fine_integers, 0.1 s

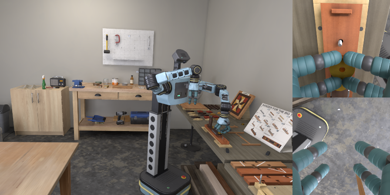R 391 -253 347, 0 0 -100, 53 -85 0, 37, tips 18 -26 131, 19 26 131, -19 26 131, -19 -26 131. L 507 24 74, 0 0 -100, -65 -76 0, 1, tips 19 10 108, 19 -7 109, -19 -7 109, -19 9 110. Base. Camera 1127 -1457 660, -69 70 -21, 70 71 4
39069,-25308,34720,-30166,-8651,-19,3657,1847,-2649,13084,1857,2628,13126,-1857,2609,13090,-1857,-2625,13086,50743,2397,7362,-29447,10927,44,97,1860,984,10777,1857,-733,10940,-1857,-683,10884,-1857,857,10968,0,0,0

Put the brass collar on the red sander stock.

39070,-25323,34718,-30172,-8651,-16,3683,1886,-2696,13121,1857,2703,13172,-1857,2653,13108,-1857,-2701,13111,51499,1997,7002,-29444,10919,52,0,1860,755,10649,1857,-69,10442,-1857,-144,10463,-1857,101,10482,2,-2,0
